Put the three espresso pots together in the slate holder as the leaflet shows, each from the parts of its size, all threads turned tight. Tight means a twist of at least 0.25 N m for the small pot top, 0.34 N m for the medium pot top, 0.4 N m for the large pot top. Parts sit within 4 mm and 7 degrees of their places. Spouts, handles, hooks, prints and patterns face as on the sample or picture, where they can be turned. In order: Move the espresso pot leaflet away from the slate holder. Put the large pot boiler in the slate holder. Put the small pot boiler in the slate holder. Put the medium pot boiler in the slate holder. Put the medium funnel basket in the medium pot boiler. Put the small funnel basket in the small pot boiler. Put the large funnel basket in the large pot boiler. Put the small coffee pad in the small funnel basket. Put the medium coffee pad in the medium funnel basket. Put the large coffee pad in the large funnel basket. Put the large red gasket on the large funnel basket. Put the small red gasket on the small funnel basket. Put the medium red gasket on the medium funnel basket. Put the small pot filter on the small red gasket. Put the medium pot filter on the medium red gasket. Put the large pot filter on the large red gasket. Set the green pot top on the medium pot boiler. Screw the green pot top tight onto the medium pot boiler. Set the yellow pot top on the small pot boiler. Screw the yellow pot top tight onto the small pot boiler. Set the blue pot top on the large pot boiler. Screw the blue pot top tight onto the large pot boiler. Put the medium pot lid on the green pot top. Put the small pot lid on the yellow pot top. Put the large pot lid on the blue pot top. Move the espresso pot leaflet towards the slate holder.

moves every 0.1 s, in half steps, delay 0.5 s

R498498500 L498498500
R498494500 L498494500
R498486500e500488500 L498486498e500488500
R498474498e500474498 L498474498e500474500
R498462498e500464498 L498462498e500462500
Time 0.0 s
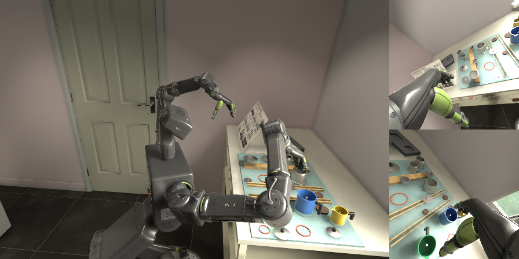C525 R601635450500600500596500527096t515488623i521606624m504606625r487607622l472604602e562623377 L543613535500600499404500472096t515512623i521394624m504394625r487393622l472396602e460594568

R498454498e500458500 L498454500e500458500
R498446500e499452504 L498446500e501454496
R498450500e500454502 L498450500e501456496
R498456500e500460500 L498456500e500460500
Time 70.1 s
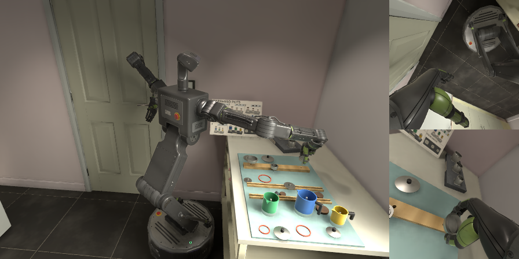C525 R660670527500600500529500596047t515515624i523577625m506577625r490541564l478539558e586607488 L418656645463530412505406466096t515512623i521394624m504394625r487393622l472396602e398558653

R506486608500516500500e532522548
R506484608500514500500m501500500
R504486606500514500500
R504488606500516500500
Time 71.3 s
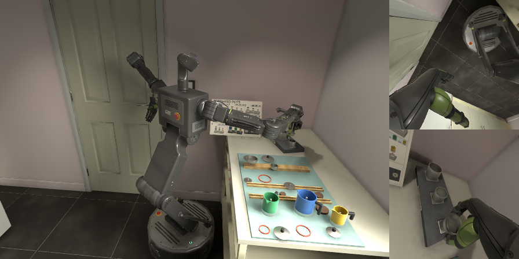C525 R666662597499600500560500580047t515515624i524577625m506577625r491541565l479539559e603621524 L418656646463530412505406466096t515512623i521394624m504394625r487393622l472396602e398558653

R500498532500506500500
R501498510
hold
hold
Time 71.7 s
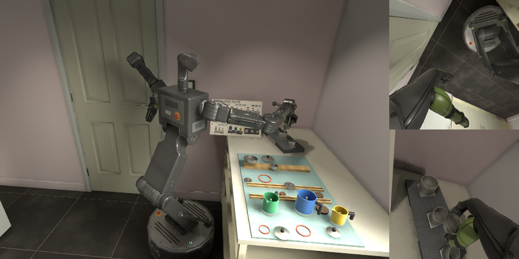C525 R667660619499600500568500573047t515515624i524577625m506577625r491541565l479539559e606622544 L418656646463530412505406466096t515512623i521394624m504394625r487393622l472396602e398558653

R498498498
R498500498
R498516498500500498500
R498534496e502508498
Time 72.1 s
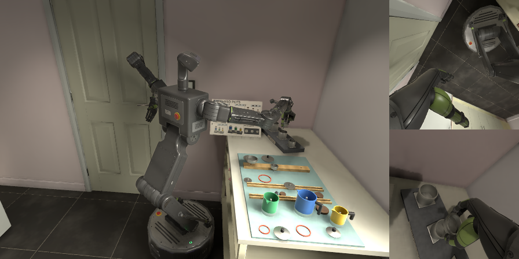C525 R668661626499600500571500571047t515515624i524577625m506577625r491541565l479539559e605621548 L418656646463530412504406467096t515512623i521394624m504394625r487393622l472396602e398558653

R498542496
R500540496
R498536498
R498526500
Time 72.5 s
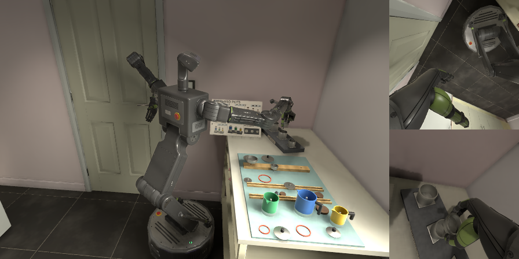C525 R668661626500600500571500571047t515515624i524577625m506577625r491541565l479539559e605622548 L418656646463530412505406466096t515512623i521394624m504394625r487393622l472396602e398558653

R498510500
R498502498
hold
hold
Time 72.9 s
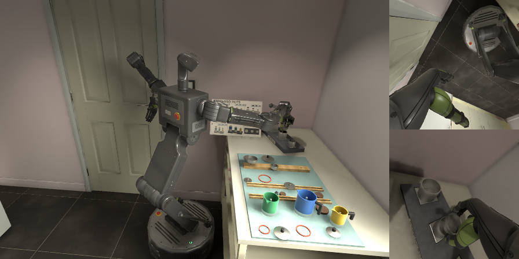C525 R668670625500600500571500571047t515515624i524577625m506577625r491541565l479539559e605625548 L418656646463530412505406466096t515512623i521394624m504394625r487393622l472396602e398558653

Rt500501500
R498506498t500501500
R498508498t500498500i500502500m500502500
R498508496t500495500i500505500m500505500
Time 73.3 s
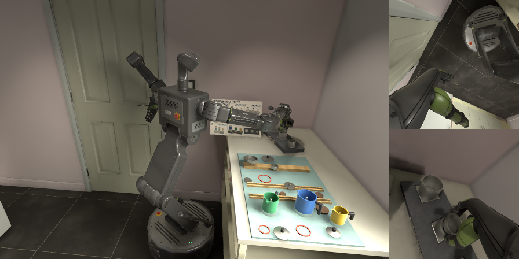C525 R667673626501600500571499571047t515515624i524577625m506577625r491541565l479539559e604626548 L418656646463530412504406466096t515512623i521394624m504394625r487393622l472396602e398558653

R498510496t500489500i500512500m500513501
Rm500515501r500500501l500500501
Rt500495500m501514501
R500492500m501503500
R498474498m500498500
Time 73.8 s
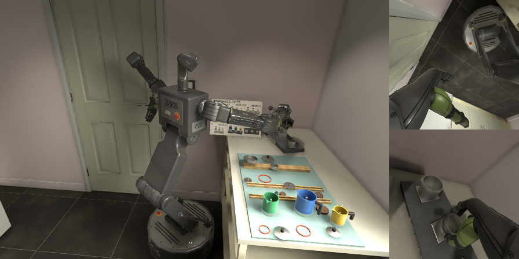C525 R668673626501600501571499571048t515514624i524578625m506577624r491541565l479539559e604626548 L418656646463530412504406466096t515512623i521394624m504394625r487393622l472396602e398558653

R495460492500502500500t500504500i500497500m500495500
R486454477500508500500m500495500
R475454460500514500500i500498500m500499500
R463470437500522500500t500508500i500496500m500497500r499500498l500500498
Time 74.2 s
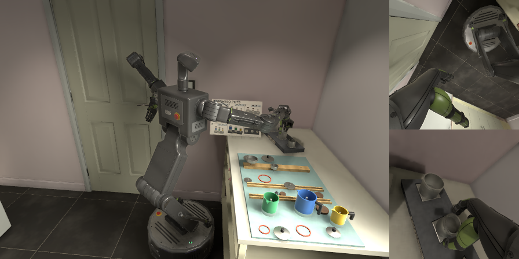C525 R667675625500600500571500571070t515505624i524588625m506592625r491541566l479539559e604627548 L418656646463530412505406467096t515512623i521394624m504394625r487393622l472396602e398558653

R452490421500528502500t500501500i500499500m500498500r499500500l500500501
R445500414500532502500t500498500l500500501
R443500412500534502500l500500501e483484409
R443500410500534502500t500498500
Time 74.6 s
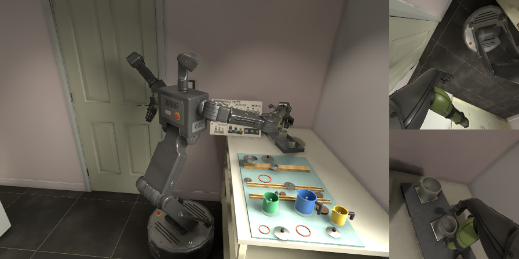C525 R665667623501600500574500568064t515508624i524586625m506587625r491541566l479539559e605624541 L418656646463530412505406467096t515512623i521394624m504394625r487393622l472396602e398558653

R443502410498534502500
R443502410498534502500
R443502412500534502500
R445502412500534502500
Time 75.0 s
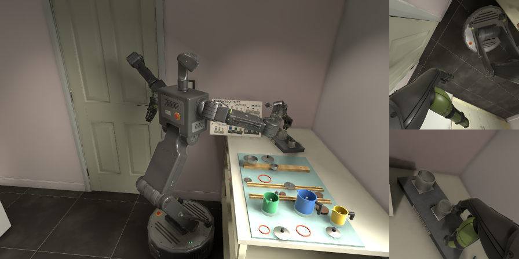C525 R655664606501600500587499550061t515509624i524585625m506585625r490541566l479539560e603622520 L418656646463530412505406466096t515512623i521394624m504394625r487393622l472396602e398558653

R445502410498534502500
R447500414498532502500
R450500424498530502500
R461502443498522502500
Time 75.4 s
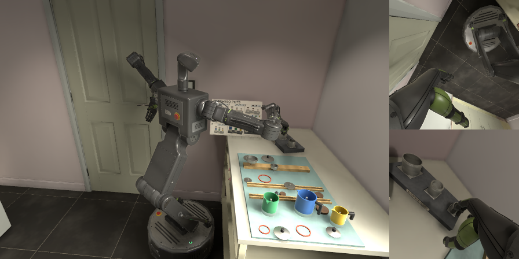C525 R642665586501600500597499526062t515508624i524585625m506585625r490541566l478539560e596617503 L418656646463530412505406466096t515512623i521394624m504394625r487393622l472396602e398558653

R477502462500514502500
R490500481500508502500
R498500494
hold
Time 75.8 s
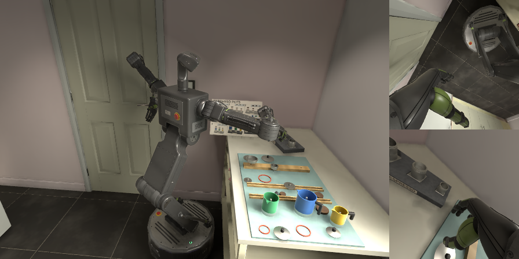C525 R631665567501600500600499501062t515508624i524585625m506585625r490541566l478539560e588609491 L418656646463530412504406466096t515512623i521394624m504394625r487393622l472396602e398558653

hold
hold
hold
R500500500
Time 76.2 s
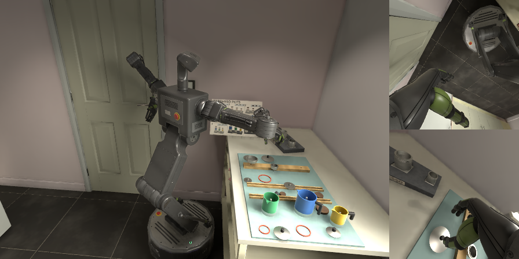C525 R626665560500600501600500491062t515508624i524585625m506585625r490541566l478539560e585606487 L418656646464530412504406466096t515512623i521394624m504394625r487393622l472396602e398558653

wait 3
B498498495
B494494481
B488489463
B483485452
B483484451
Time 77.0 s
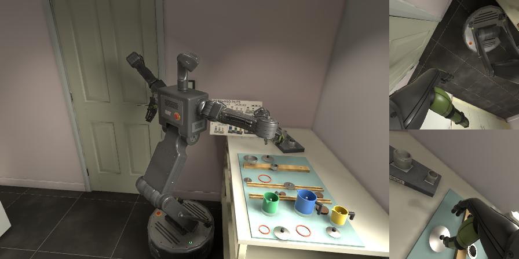C525 R626665560500600500600500492062t515508624i524585625m506585625r490541566l478539560e585607487 L418656646463530412504406466096t515512623i521394624m504394625r487393622l472396602e398558653

B487487461
B493493478
hold
hold
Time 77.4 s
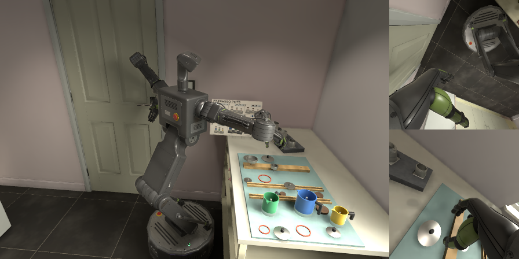C525 R624665541500600500598500482062t515508624i524585625m506585625r490541566l478539560e576606471 L425656646455529416501406466096t515512623i521394624m504394625r487393622l472396602e406558655

hold
hold
hold
hold
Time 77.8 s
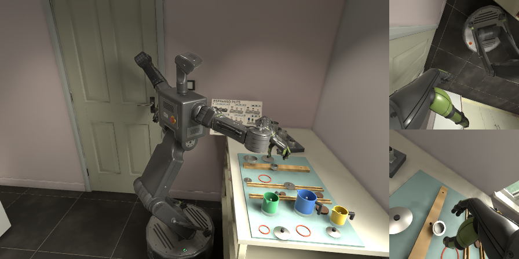C525 R620666522500600501597500474062t515508624i524585625m506585625r490541566l478539560e568607459 L430655643449530420498406466096t515512623i521394624m504394625r487393622l472396602e413558655

hold
hold
hold
R500516502
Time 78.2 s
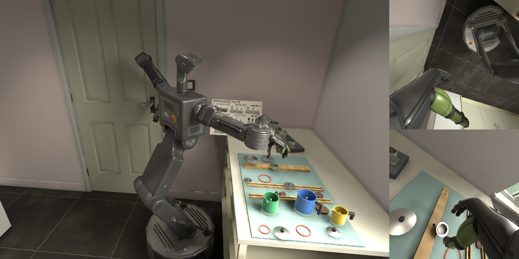C525 R621665524500600500597500475062t515508624i524585625m506585625r490541566l478539560e568607460 L430656645449530419499406466096t515512623i521394624m504394625r487393622l472396602e412558655

R500536500
R500542498
R500536498
R498520500
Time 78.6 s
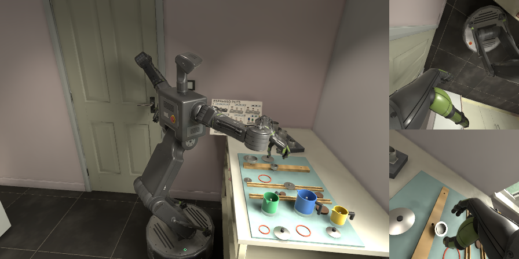C525 R621665524500600500597500475062t515508624i524585625m506585625r490541566l478539560e568607459 L430656644449530419499406466096t515512623i521394624m504394625r487393622l472396602e412558655

hold
hold
hold
R498512500
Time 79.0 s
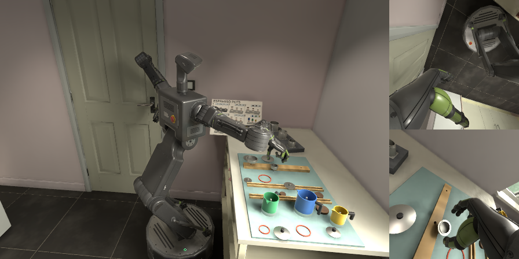C525 R621674523500600500597500475062t515508624i524585625m506585625r490541566l478539560e569608460 L430656644449530419499406466096t515512623i521394624m504394625r487393622l472396602e412558655

R496526501t500501500i500499500
R496528501t500505500i500497500m500497500r500500499l500500499
R498524500i500495500m500495500r501500500l501500500
R498524500t500512500i500488500m500488500
R500522500t500502500i500499500m500499500r500500501
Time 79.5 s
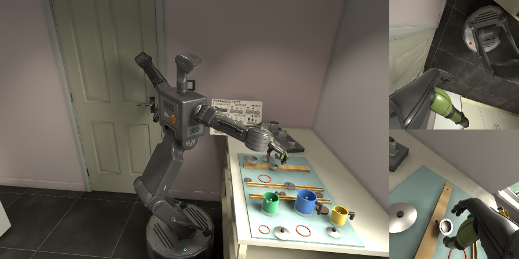C525 R620675524500600500597500475062t515508624i524585625m506585625r490541566l478539560e569608460 L430656644449530419499406466096t515512623i521394624m504394625r487393622l472396602e412558655

R500512500t500507499i500497499m500498499r500500499l500500499
Rt500503500i500496500m500495500r499500500l499500500
Ri500495500m500495500l500500501
Rt500502500i500496500m500496500r500500501l500500501
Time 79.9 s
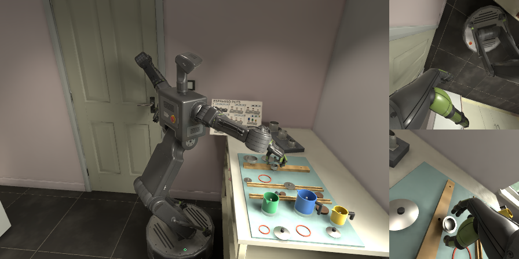C525 R620681524500600500597500475053t515513624i524581625m506581625r490541565l479539559e570610461 L430656644449530419499406466096t515512623i521394624m504394625r487393622l472396602e412558655

Ri499500500m500501500l501500500
Rt501507499i499498500m500499500r500500498l500500498
R500496500t501510498i499496499m500497499r500500497l501500497
R500484500r500500497
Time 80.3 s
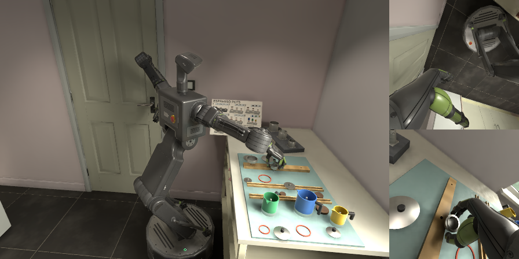C525 R620683524500600500597500475040t515520624i524575625m506575625r490540565l478539559e571611462 L430656644449530419499406466096t515512623i521394624m504394625r487393622l472396602e412558655

R502468501t500508499i500493499m500495499r500500497l501501497
R503460503i500493499r500500497
R504460509r500500497l500500498
R514462521500496500500i500495500r500500497l500500498
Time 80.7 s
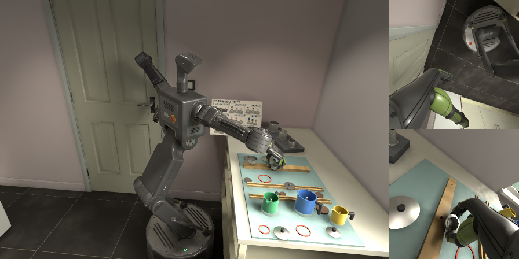C525 R620683524500600500597500475037t515522624i523574625m506573625r490540565l479539559e570610461 L430656644449530419499406466096t515512623i521394624m504394625r487393622l472396602e412558655

R525468535498492500500t500505499i500497500m500498500l500500498
R541476554498488500500t500503500i500498500m500499500r500501498l500501498
R553486571500484500500t500502500
R560490580500484500500t501501500i499499500m500500499r500501501l500500501
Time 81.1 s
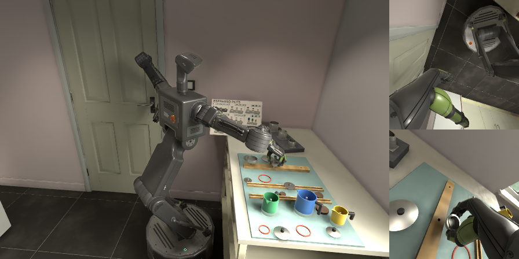C525 R620677524500600500597500475032t515524624i524572625m506571625r490540561l479540555e570609461 L430656644449530419499406466096t515512623i521394624m504394625r487393622l472396602e412558655

R562488581500484500500m500501500r500500502
R563488583502482500500t501501500r500500503l501499503e547528571
R560488582501482498500r500500503e544518573
R560488582501482498500t500501500l500500502
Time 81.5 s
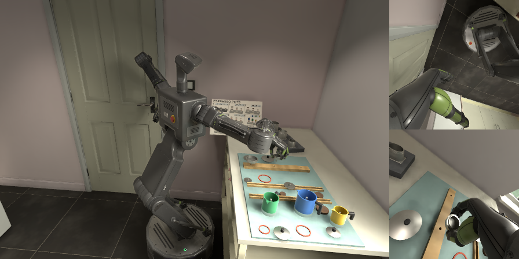C525 R627671533500600500598500482033t514523624i524572626m506571625r490541558l479540553e577616468 L430656644449530419499406466096t515512623i521394624m504394625r487393622l472396602e412558655

R560490582501482498500t499500500i500499500r500500502l500500502
R560490582500482498500
R560488580500484498500r500499502
R562490579501484498500l500500501
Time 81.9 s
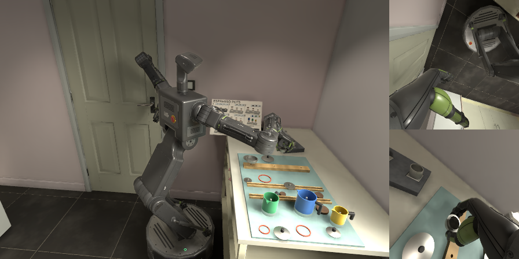C525 R641669552499600500600501495035t515523624i523572626m506572625r490541561l479540555e588623484 L431656644449530419499406466096t515512623i521394624m504394625r487393622l472396602e412558655

R562492579501482498500
R559494576501484498500t501501499
R553496569501486498500
R540498552501488498500t501501500
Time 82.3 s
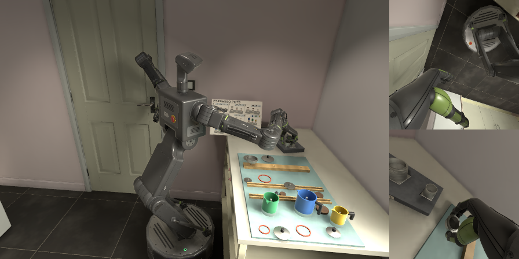C525 R654667570499600499600501508035t514522625i523572626m506572625r490541563l479539557e595626503 L431656644449530419499406466096t515512623i521394624m504394625r487393622l472396602e412558655

R525498533501492498500
R514498513t500504500i500497499m500498500r500501499l501500499
R504498501r500501498l501500498
Rt500503500
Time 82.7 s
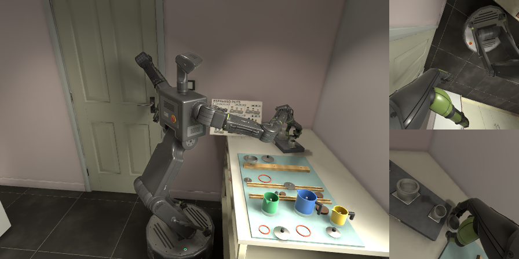C525 R668666587499600499598501521035t514522624i524572626m506572625r490540564l478539558e598625524 L431656645449530419499406466096t515512623i521394624m504394625r487393622l472396602e412558655

Rt500502500i500499500l500500499
hold
Rt500502500m500501500l500500501
Rt500501500r500500501
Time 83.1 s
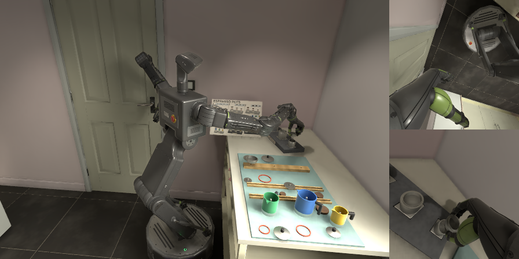C525 R673666594499600500597501526034t515523624i524572625m506571625r490541564l479539558e598624531 L431656645449530419499406466096t515512623i521394624m504394625r487393622l472396602e412558655

R499496496
Rl500500501
hold
Rr499500501
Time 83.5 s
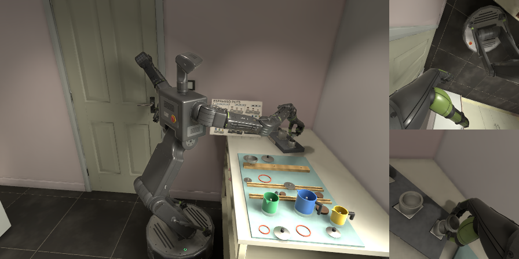C525 R673666594500600500597500526034t515522625i524572625m506571625r491541563l479540556e598624531 L431656645449530419499406466096t515512623i521394624m504394625r487393622l472396602e412558655

hold
R497506497i500499500
R497522497
R497532497e500506498
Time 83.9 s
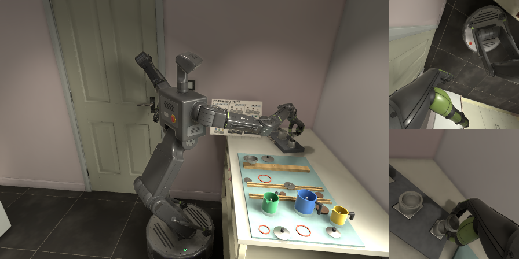C525 R673666594500600500597500526035t515522625i524572625m506572625r490541564l479540558e598624530 L431656645449530419499406466096t515512623i521394624m504394625r487393622l472396602e412558655

R498534499e498508500
R499528496
R498526499
R498514499
R498506499t501501500
hold
